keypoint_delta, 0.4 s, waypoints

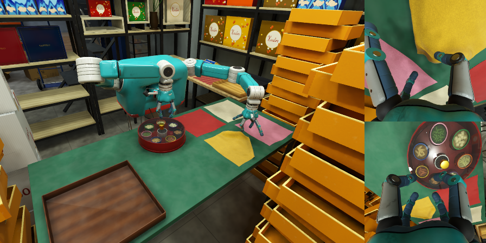R -63 458 818, 0 100 0, 60 0 80, 48, tips 0 -30 123, 31 0 124, 0 31 123, -31 0 123. L 382 585 909, 0 100 0, -81 1 -58, 51, tips 0 32 123, 96 0 109, 0 -32 123, -96 0 108. Base. Camera 648, 2 52 85, 100 -4 0

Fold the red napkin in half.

R500500500497500496503500503t500500500i500500500m500500500r500500500 L490473516495500497503500503t500501500i500500500m500499501r501500501 B500500500
